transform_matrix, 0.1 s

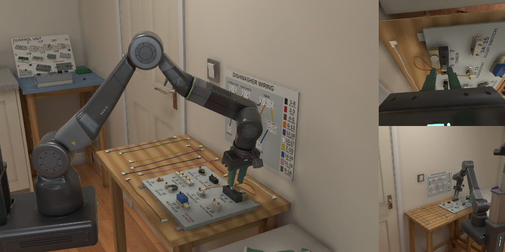R 621 -88 75, -8 29 -95, -96 -28 -1, 26. Base. Camera 215 -1306 723, 19 92 -34, 98 -21 -1
matrix: 0.267 -0.961 -0.076 0.621 -0.917 -0.277 0.288 -0.088 -0.297 -0.007 -0.955 0.075; gripper: 0.026
base: 0.000 0.000 0.000

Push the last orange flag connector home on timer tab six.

matrix: 0.269 -0.963 -0.017 0.627 -0.960 -0.270 0.072 -0.080 -0.075 -0.003 -0.997 0.075
